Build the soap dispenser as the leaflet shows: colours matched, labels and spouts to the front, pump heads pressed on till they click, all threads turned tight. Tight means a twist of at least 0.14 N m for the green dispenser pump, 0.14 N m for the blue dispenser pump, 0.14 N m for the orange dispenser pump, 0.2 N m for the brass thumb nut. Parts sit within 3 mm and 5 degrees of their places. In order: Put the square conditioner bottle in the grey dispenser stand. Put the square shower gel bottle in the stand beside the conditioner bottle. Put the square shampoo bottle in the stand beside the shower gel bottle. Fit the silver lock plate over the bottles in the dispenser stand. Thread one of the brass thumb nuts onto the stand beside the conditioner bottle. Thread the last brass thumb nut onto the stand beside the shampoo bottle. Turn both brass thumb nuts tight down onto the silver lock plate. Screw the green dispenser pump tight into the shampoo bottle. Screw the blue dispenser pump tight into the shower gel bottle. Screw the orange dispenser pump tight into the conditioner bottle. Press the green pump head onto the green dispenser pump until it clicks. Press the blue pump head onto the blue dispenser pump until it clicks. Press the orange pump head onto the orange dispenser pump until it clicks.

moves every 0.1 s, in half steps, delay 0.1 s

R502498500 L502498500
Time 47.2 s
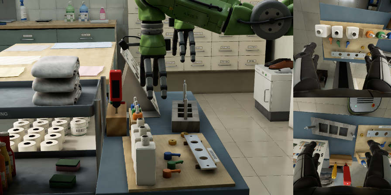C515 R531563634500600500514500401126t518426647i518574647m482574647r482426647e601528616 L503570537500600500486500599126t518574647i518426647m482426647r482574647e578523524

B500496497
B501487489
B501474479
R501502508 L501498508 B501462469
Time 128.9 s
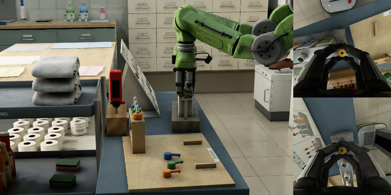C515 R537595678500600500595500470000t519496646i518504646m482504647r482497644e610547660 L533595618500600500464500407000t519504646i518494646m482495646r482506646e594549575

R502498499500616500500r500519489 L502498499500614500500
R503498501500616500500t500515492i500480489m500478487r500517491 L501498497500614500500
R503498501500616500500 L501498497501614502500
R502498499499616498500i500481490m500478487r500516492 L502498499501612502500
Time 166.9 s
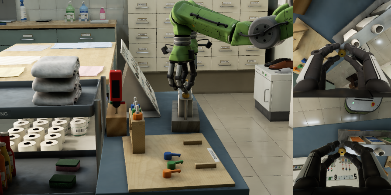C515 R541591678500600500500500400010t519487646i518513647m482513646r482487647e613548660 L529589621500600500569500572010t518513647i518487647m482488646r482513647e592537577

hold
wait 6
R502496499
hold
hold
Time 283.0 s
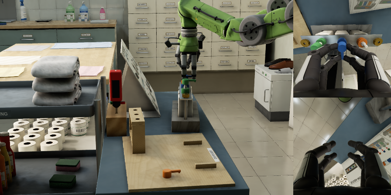C515 R544588724500600500430500428030t519477646i518523647m482523647r482477647e600550677 L538585648501600501510499599016t518516645i518483645m482493646r482510645e588537591

L501498497
hold
hold
hold
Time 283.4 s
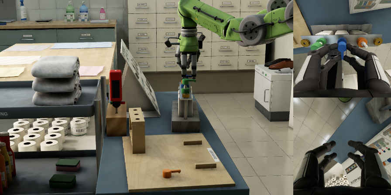C515 R544588724500600500430500428030t519477646i518523647m482523647r482477647e600550677 L538585648501600500510499599017t518516645i518483645m482493646r482510645e588537591

Lt500481491i500527487m500526485r500473485
Lt500491497i500513496m500513495r500487495
Lt500501500i500500501m500500501r500500501
Li500499500m500499500r500501500
Lt500501499i500499499m500499499r500501499
Lt500501500i500499499m500499499r500501499
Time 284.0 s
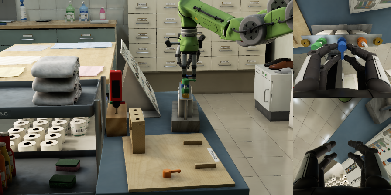C515 R544588724500600500430500428030t519477646i518523647m482523647r482477647e600550677 L538585648501600500510499599021t518518645i518481646m482490647r482512646e588537591

Lt500503500i500497500m500497500r500503500
Lt500509501i500492501m500487500r500513500
Lt500508501m500485500r500511500
Lt500504501i500496501m500489500r500508500
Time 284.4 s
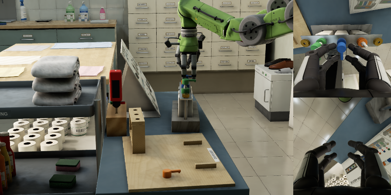C515 R544588724500600500430500428030t519477646i518523647m482523647r482477647e600550677 L538585648501600500510499599032t518524646i518476646m482483646r482520646e588537591

Lt500499501i500500501r500503501
L503486497499500498500
L504468494
L501454482
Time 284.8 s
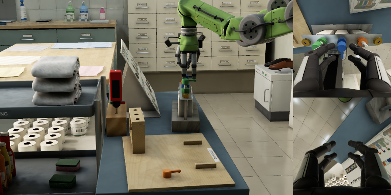C515 R544588724500600500430500428030t519477646i518523647m482523647r482477647e600550677 L538584648502600500510500599034t518525647i518475647m482475646r482525647e588536591

L497450462500498500500
L492470430500496500500
L486500400498494501500
L481522380498492501500
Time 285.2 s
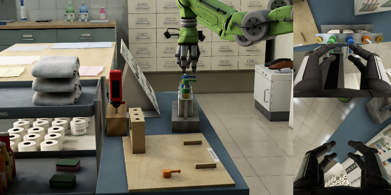C515 R544588724500600500430500428030t519477646i518523647m482523647r482477647e600550677 L537576638502600501508499600034t518525647i518475647m482475646r482525647e589533587

L480526376498492501500
L480526376497494499500
L481526378497494499500
L481526378498492501500
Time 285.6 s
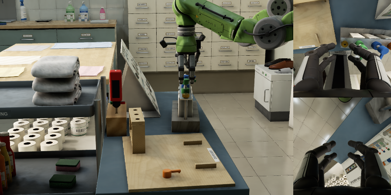C515 R544588724500600500430500428030t519477646i518523647m482523647r482477647e600550677 L532581612501600501503499600034t518525647i518475647m482475646r482525647e594537574

L482526377498492501500
L482526377498494501500
L482526375498494501500
L482526375498492501500
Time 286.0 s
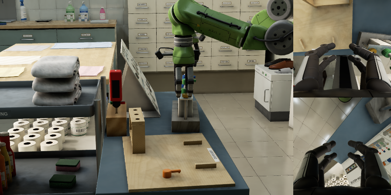C515 R544588724500600500430500428030t519477646i518523647m482523647r482477647e600550678 L528587587501600501498499600034t518525647i518475647m482475646r482525647e599540565

L480526376498492501500
L480526376498494501500
L482526377498494501500
L482524377498492501500
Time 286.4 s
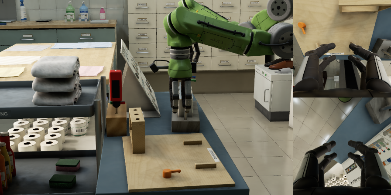C515 R544588724500600500430500428030t519477646i518523647m482523647r482477647e600550678 L523592562501600501493499600034t518525647i518475647m482475646r482525647e599541559

L482526377498492501500
L480526376497494503500
L480528376496494502500
L483540390498494501500
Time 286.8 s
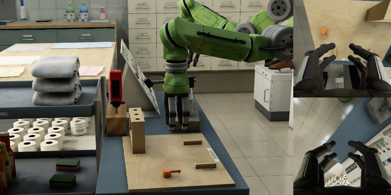C515 R544588724500600500430500428030t519477646i518523647m482523647r482477647e600550678 L519597536500600501488499599034t518525647i518475647m482475646r482525647e595542554

L486556406498494501500
L492562436499496503500
L497556468
L501538491
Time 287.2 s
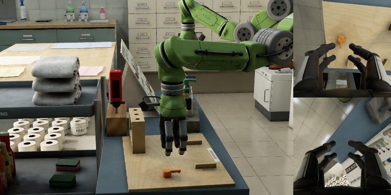C515 R543588723500600500430500428030t519477646i518523647m482523647r482477647e600550678 L516609520501600501485499599034t518525647i518475647m482475646r482525647e588544547

hold
hold
hold
L502500499
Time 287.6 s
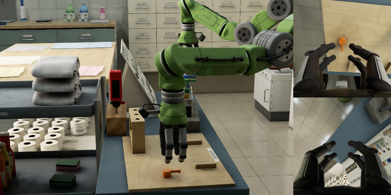C515 R544588724500600500430500428030t519477646i518523647m482523647r482477647e600550677 L516612519500600500485500599034t518525647i518475647m482475646r482525647e588545547

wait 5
L503500501
hold
hold
L503522501500504500500
L503546501500506500500
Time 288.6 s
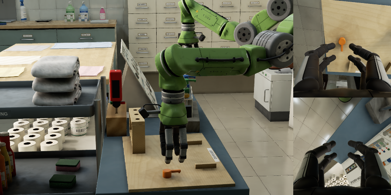C515 R544588724500600500430500428030t519477646i518523647m482523647r482477647e600550677 L516612519500600500485500599034t518525647i518475647m482475646r482525647e588545547

L504554498500506500500
L502544499
L502528499
hold
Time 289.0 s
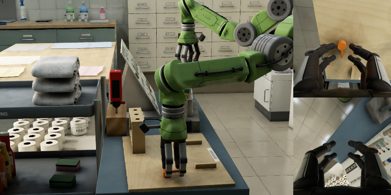C515 R544588724500600500430500428030t519477646i518523647m482523647r482477647e600550677 L516623520501600501488500599034t518525647i518475647m482475646r482525647e587548546

hold
hold
Lt500495500i500505500m500505500r500494500
hold
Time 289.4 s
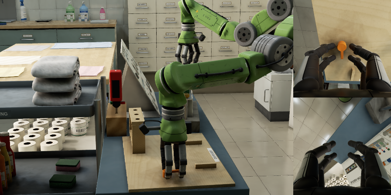C515 R544588724500600500430500428030t519477646i518523647m482523647r482477647e600550677 L516623519500600500488500599034t518524647i518475647m482475646r482525647e587548546

Lt500495500i500506500r500494500
Lt500495500i500506500m500505500r500494500
Lt500495500i500506500r500494500
Lt500499500i500501500m500505500r500494500
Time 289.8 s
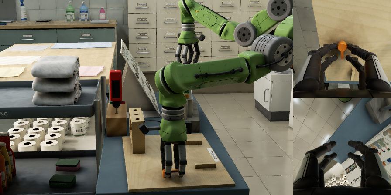C515 R544588724500600500430500428030t519477646i518523647m482523647r482477647e600550677 L516623519500600500488500599021t518518647i518481647m482481646r482517647e587548546

Lm500505500r500494499
Lm500505500r500494500
Lm500505500r500495500
Lm500505500r500495500
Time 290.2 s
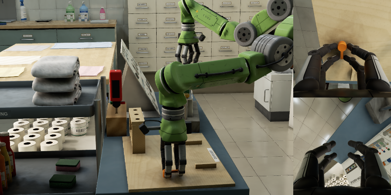C515 R544588724500600500430500428030t519477646i518523647m482523647r482477647e600550677 L516623519500600500488500599022t518518647i518481647m482487647r482510647e587548546

Lt500498499i500503499m500501500r500498499
Lt500490496i500515494m500512494r500486493
Lt500481492i500527488m500524487r500475486
Lt500476488i500535481m500532480r500467479
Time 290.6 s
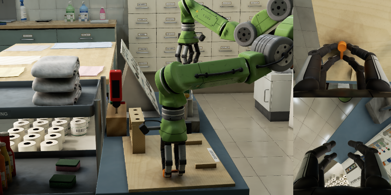C515 R544588724500600500430500428030t519477646i518523647m482523647r482477647e600550677 L516623519500600500488500599018t518517646i518482646m482489646r482508646e587548546

L504486509i500534482m500531481r500468480
L507466527t500477489
L513450555500502500500
L518446588500504500500
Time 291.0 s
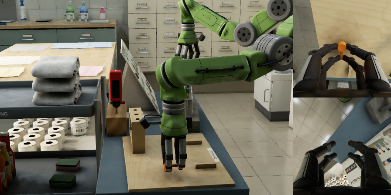C515 R543588723500600500430500428030t519477646i518523647m482523647r482477647e600550677 L517619523500600500488500599017t518515646i518483646m482490646r482507646e589548548

L522446612499504498500
L522446619499504498500
L523446621501504497500
L522448619504504498500
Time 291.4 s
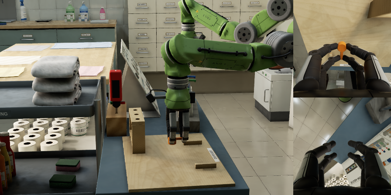C515 R544588724500600500430500428030t519477646i518523647m482523647r482477647e600550677 L521607546500600499491501600017t518515646i518483646m482490646r482507646e597547555

L522448619504504498500
L524446618501504497500
L524446618501504497500
L523446621502504499500
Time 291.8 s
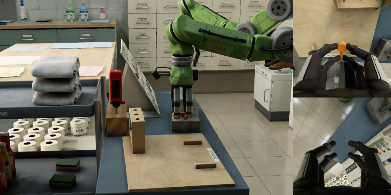C515 R544588724500600500430500428030t519477646i518523647m482523647r482477647e600550678 L526596571500600499494501600017t518515646i518483646m482490646r482507646e601544560

L523448621502504499500
L523446621501504497500
L522448619503504497500
L523450621504506498500
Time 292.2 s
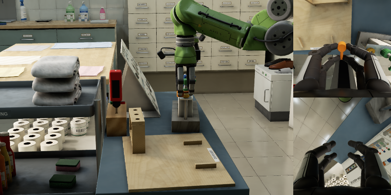C515 R544588724500600500430500428030t519477646i518523647m482523647r482477647e600550677 L530585596500600499497501600017t518515646i518483646m482490646r482507646e599540565

L526454622
L526456622502504499500
L525460624502504499500
L525466624502504499500
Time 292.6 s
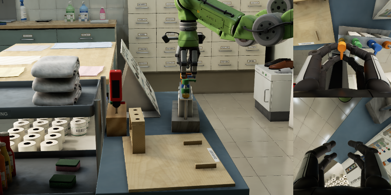C515 R544588724500600500430500428030t519477646i518523647m482523647r482477647e600550677 L535576622501600499501501600016t518515646i518483646m482490646r482507646e594535575

L525472626502504499500
L526478628502506499500
L524494622
L523514614504504498500
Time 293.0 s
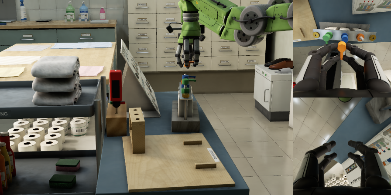C515 R544588724500600500430500428030t519477646i518523647m482523647r482477647e600550677 L540571649502600498504502600016t518515646i518483646m482490646r482507646e588529591

L517534586
L511546545
L505540513
L502520499
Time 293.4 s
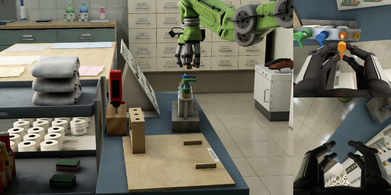C515 R544588724500600500430500428030t519477646i518523647m482523647r482477647e600550677 L543579664503600498506501600016t518515646i518483646m482490646r482507646e585529603

hold
hold
hold
hold
